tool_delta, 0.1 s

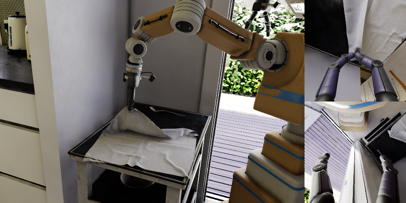R 481 72 1172, 0 100 0, -91 0 -42, 126, tips 0 -74 146, 0 74 147. L -72 360 934, -8 100 5, 13 6 -99, 0, tips 0 6 146, 0 -8 147. Camera 1182, 2 34 94, 100 -5 0

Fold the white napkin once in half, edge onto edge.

R500500500 L497456501506494498500t500487494i500519491
